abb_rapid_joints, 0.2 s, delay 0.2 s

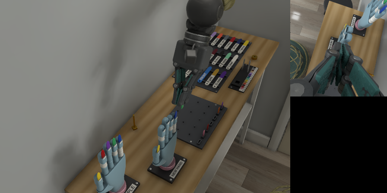R joints 116 7 90 107 -62 -59 -5, 473 329 254, -11 43 -90, 97 23 -1, 2. Torso joints 500. Camera 106 793 791, 55 -50 -67, -70 -72 -3
MoveAbsJ [115.7,7.0,89.6,107.0,-62.1,-59.3,-5.0], vmax, fine, tool0;
g_MoveTo 1.6;
Set_torso [500.2];

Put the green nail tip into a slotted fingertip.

MoveAbsJ [115.9,2.2,89.7,102.3,-62.4,-58.9,-4.3], vmax, fine, tool0;
g_MoveTo 0.0;
Set_torso [501.4];
